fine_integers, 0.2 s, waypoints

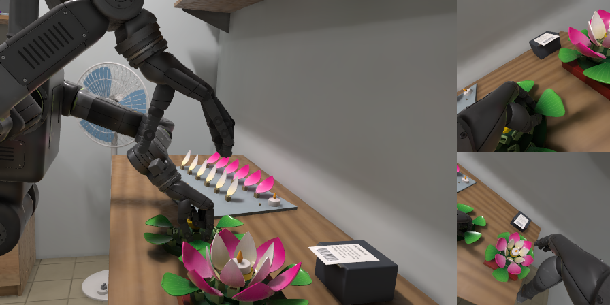R 329 -462 302, 0 0 -100, 100 0 0, 96, tips 15 -12 123, 21 106 124, 4 106 125, -13 107 122, -28 104 102. L 408 -211 37, 3 -24 -97, -100 8 -5, 3, tips 16 -35 124, 16 -59 125, 6 -45 63, -10 -43 56, -22 -42 51. Base. Camera 233 -1069 425, 26 94 -21, 97 -25 6
32868,-46228,30222,-22200,-22201,22,9600,1497,-1205,12306,2111,10565,12424,395,10632,12532,-1254,10668,12163,-2815,10436,10223,40802,-21055,3714,20213,-22038,2974,258,1633,-3462,12400,1587,-5933,12527,629,-4505,6280,-970,-4283,5622,-2201,-4171,5142,0,0,0

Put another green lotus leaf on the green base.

32893,-46242,30215,-22200,-22203,32,9600,1492,-1200,12307,2112,10562,12425,393,10631,12533,-1256,10666,12164,-2816,10434,10224,40794,-21064,3623,20215,-22042,2966,649,1634,-3108,12399,1537,-6182,12526,623,-4510,6277,-978,-4302,5610,-2142,-4095,5217,1,4,1
